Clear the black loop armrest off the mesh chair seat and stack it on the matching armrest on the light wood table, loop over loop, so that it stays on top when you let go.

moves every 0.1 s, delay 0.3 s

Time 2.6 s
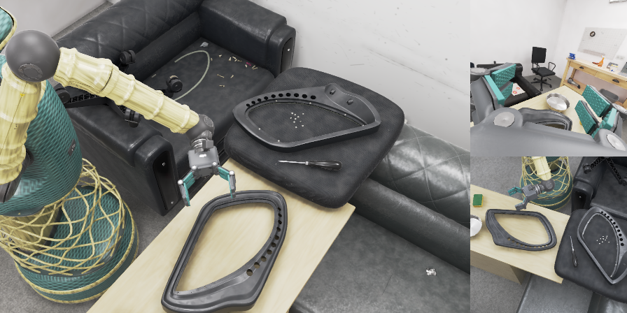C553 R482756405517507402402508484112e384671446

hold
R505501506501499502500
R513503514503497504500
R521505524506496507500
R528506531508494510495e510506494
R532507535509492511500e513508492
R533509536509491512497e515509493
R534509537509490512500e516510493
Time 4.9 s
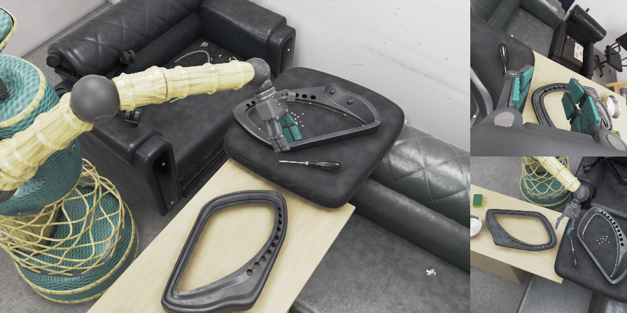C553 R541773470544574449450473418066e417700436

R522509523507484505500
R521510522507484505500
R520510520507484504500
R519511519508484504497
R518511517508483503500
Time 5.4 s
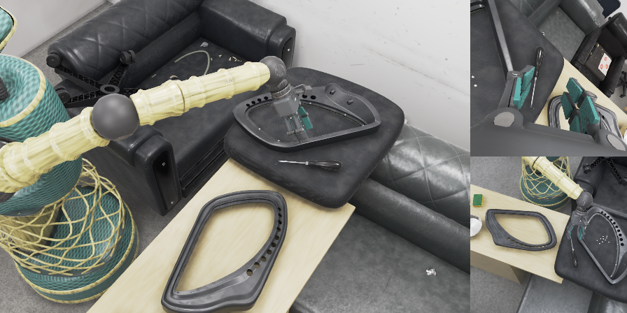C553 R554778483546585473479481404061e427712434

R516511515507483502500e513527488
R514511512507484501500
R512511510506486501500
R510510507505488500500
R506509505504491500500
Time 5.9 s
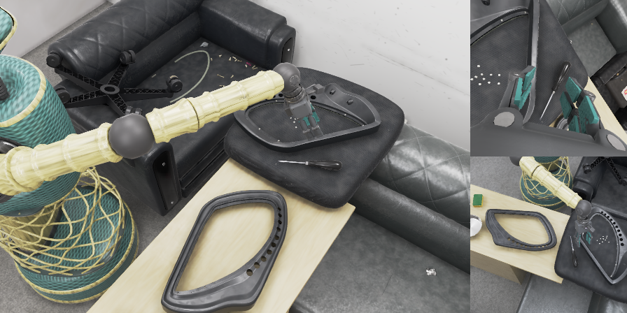C553 R563784492545589499510494401058e434726430

R504505502503495500500
hold
hold
hold
R500501501
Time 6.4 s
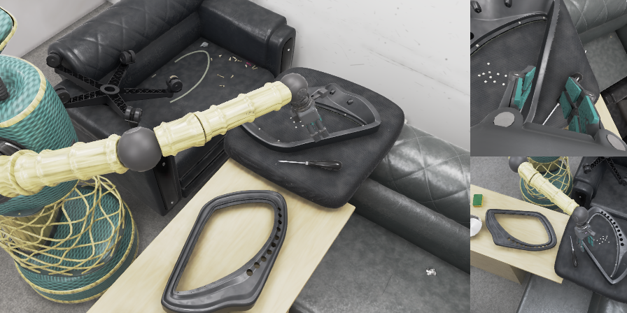C553 R566788494544589511524500403058e437733427

R505507508500499500500
R511514516500498500500
R516523518500498500500
R518530516500498500500
R518532510
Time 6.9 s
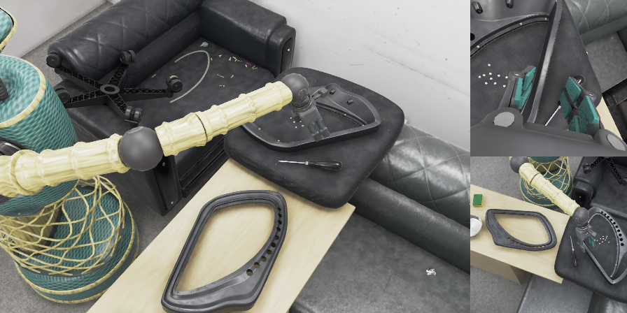C553 R569790498544589512526500403058e439737432

R516531506
R512525504
R509518503
R508514502
R506512502
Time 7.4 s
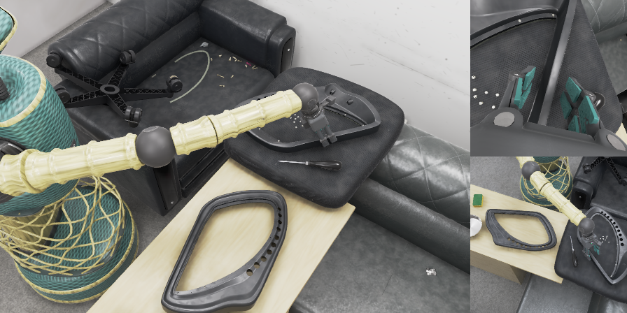C553 R578807503543589513527500404058e444752445

R503508502
hold
hold
R500501500500500500460
R500501500500500500460
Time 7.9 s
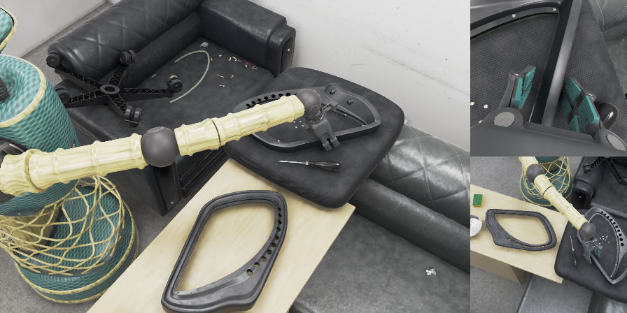C553 R580812504543589513527500404058e445758449

R501501499500500499460
R501502500499500499460
hold
hold
hold
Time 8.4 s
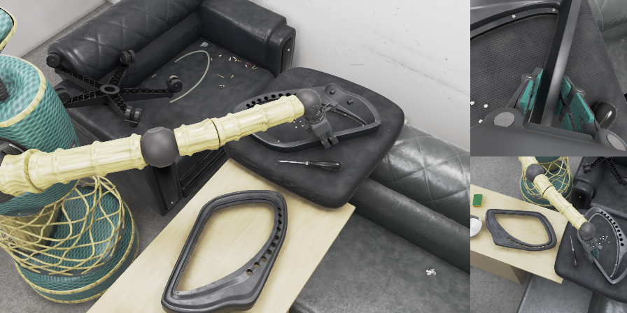C553 R580811504544589513527500404033e444757449

hold
R500495501
R498488501
R496476501
R493466503e498484495
R491458504
R490455505
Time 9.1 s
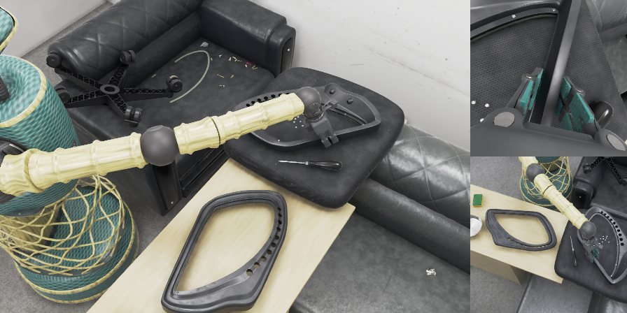C553 R579807504544589510528497404032e444754449

R488455507
R487456508
R487457505
R487458503
R488463501e495484492
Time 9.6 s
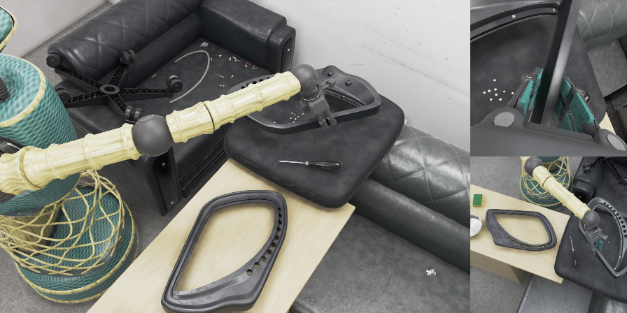C553 R574785507544589510528497404032e440741448

R490469500e497488492
R493478499e496490493
R495483499e497492495
R496490500e499495495
Re500498495
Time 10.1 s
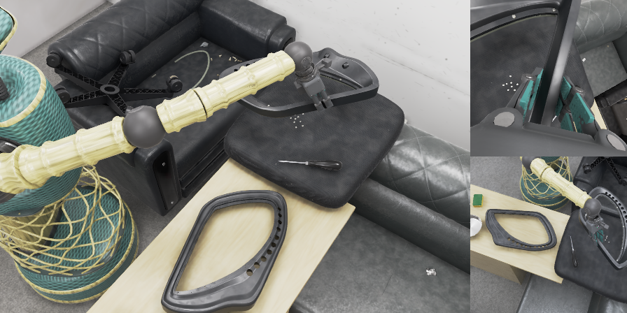C553 R568768508544589510528497404032e437732446

R500498500
R499497500504500501500
hold
hold
R495496495503502500500
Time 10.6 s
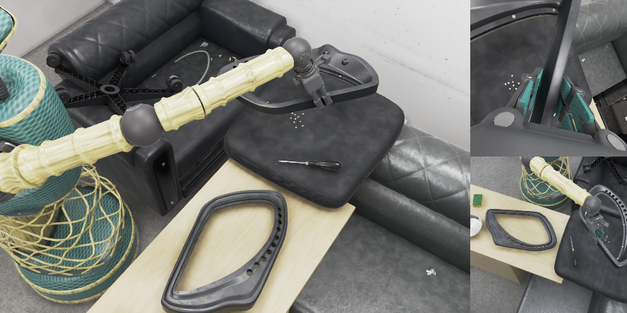C553 R568765508544589511528498404032e436731446

R490492490503503500500
R483488482503505501500
R478487478503508501500
R474487473503512500500
R469487469502513501500
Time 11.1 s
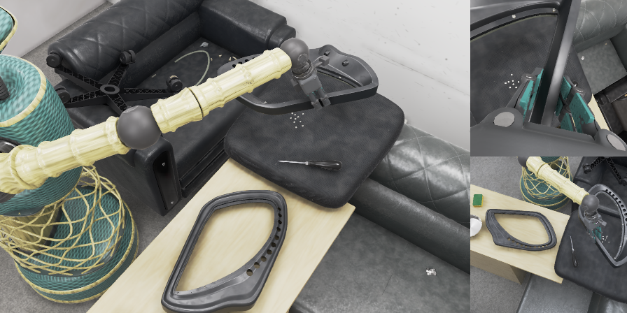C553 R564763503545589509522499402032e434725438

R467487467502515501500
R468489467502516501500
R468491467502516501500e477474474
R469493468502516500500e478476477
R470494469502517500500e478478480
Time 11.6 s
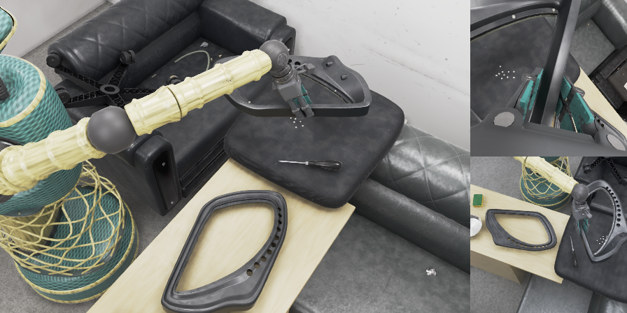C553 R548758486546589495492498400032e421706422

R470495470502517500500e479480482
R471497471502516500500e480482484
R472498471501516499500e480483486
R472499472501517499500e481485487
R472500473501517499500e482486488
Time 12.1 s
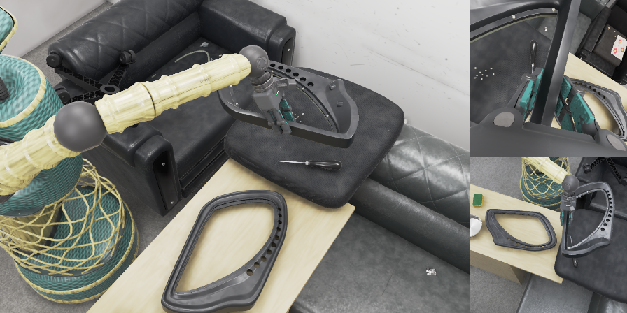C553 R532757468541589478458497409032e409694413

R473501473501516499500e483487489
R473502473502516499500e483487490
R473503473502517499500e484489490
R474503473501517498500e485490491
R474505474500516498500e486491492
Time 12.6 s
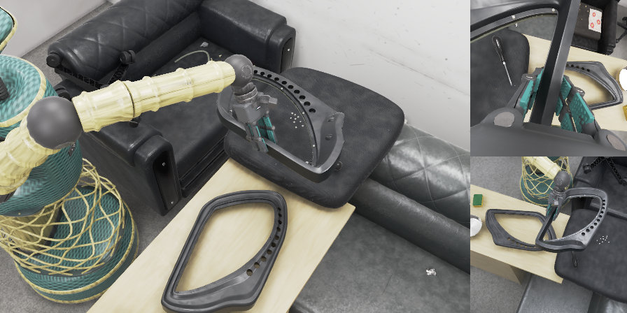C553 R516759452531588464429497430032e399686409

R474505474500516499500e486492492
R474505474500517499500e487493491
R475505474500517498500e487493491
R475507474500517497500e487493492
R475507475500516498500e487494492
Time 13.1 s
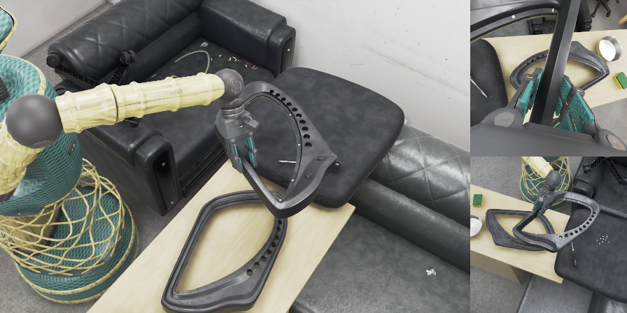C553 R502763437516587454409496459032e391681406

R475507475500516498500e488495492
R475508475500517498500e489495492
R475508475499517498500e489495492
R476507476499516498500e489496492
R477507477499515498500e490497492
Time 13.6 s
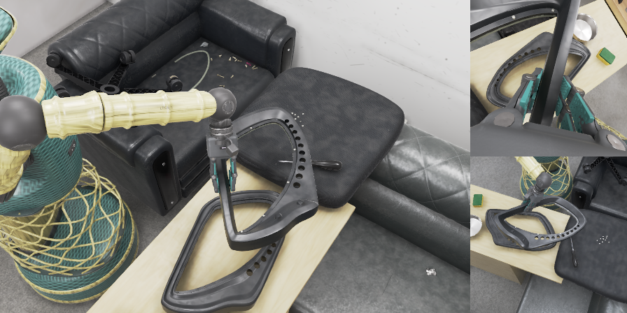C553 R488768422500587451400496494032e385678401

R479507479499514498500e491497492
R483505482499512498500e492497494
R486504486499509498500e493498496
R490502490499506497500e494498498
R493500494498504497500e496498499
